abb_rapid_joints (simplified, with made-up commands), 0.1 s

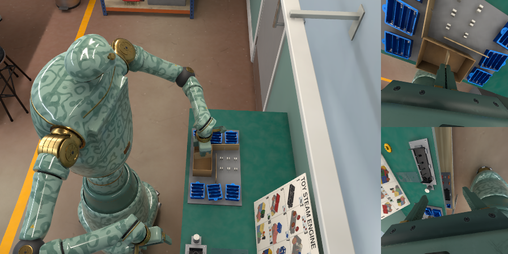R joints 20 75 -25 123 96 -82 -51, 404 -341 960, 27 22 -94, -88 -34 -33, 85. L joints 57 27 -66 99 98 -120 -53, 446 119 891, 0 -1 -100, 41 -91 1, 1. Torso joints 369. Base. Camera 641 -751 2234, -17 59 -79, 96 29 1
T_ROB_R: MoveAbsJ [20.0,75.3,-25.1,122.8,96.2,-81.8,-50.6], v10, fine, tool0;
T_ROB_R: g_MoveTo 85.0;
T_ROB_L: MoveAbsJ [56.8,27.4,-66.3,98.7,98.0,-120.2,-52.7], v10, fine, tool0;
T_ROB_L: g_MoveTo 1.2;
Set_torso [369.1];
Set_base [0.0,0.0,0.0];

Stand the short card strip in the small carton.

T_ROB_L: MoveAbsJ [54.3,26.7,-65.8,97.0,94.0,-118.1,-63.4], v150, fine, tool0;
T_ROB_L: g_MoveTo 0.0;
Set_base [0.2,-0.1,0.0];
